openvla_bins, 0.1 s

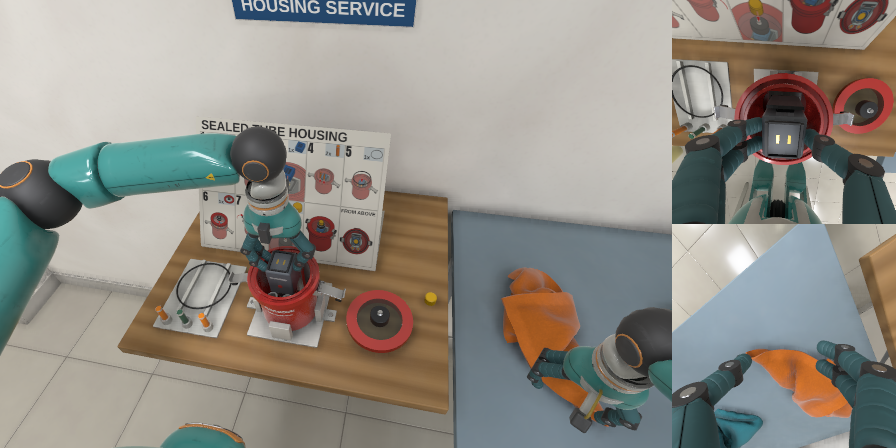R 355 259 571, 12 59 80, -74 -48 46, 71, tips 0 -44 145, 12 44 147, -12 43 147. L -97 67 669, 2 67 74, 98 13 -14, 40, tips 0 28 145, 12 -29 147, -12 -29 147. Base. Camera 702, -3 -68 -74

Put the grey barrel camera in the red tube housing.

128 128 128 128 128 128 143 128 128 128 128 128 128 128 128 128 128 132 132 128 128 128 51 128 128 128 128 128 128 128 128 128 128 128 128
